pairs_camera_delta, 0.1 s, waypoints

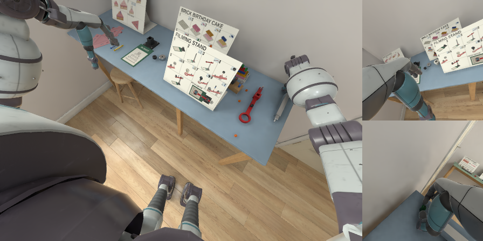R 734 -190 820, 8 35 93, 92 33 -21, 11, tips 24 36 134, 26 80 135, 9 54 93. L -306 -274 486, 0 41 91, -31 87 -39, 119, tips 21 14 152, 30 -130 154, 6 -130 154. Base. Camera 679, 0 -41 -91

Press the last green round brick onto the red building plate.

R: position x=+0 y=-1 z=+1 grip=-7 thumb thumb_x=+0 thumb_y=+5 thumb_z=+0 index index_x=+0 index_y=-5 index_z=+0 middle middle_x=+0 middle_y=+0 middle_z=-1 | L: position x=+0 y=+0 z=+0 | base forward=+0 left=+0 turn_left=+0.0
